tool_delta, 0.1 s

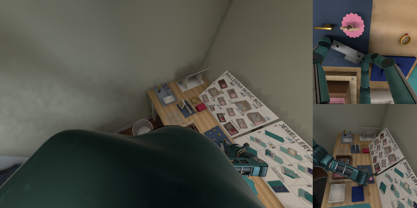R 477 806 43, 0 100 -2, -3 -2 -100, 53, tips 0 -87 151, 7 4 152, -8 4 152. Base. Camera 1607, 0 88 48, 100 0 0

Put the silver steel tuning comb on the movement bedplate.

R500500500500500500490t500516501i497498500m503498500 B500500500
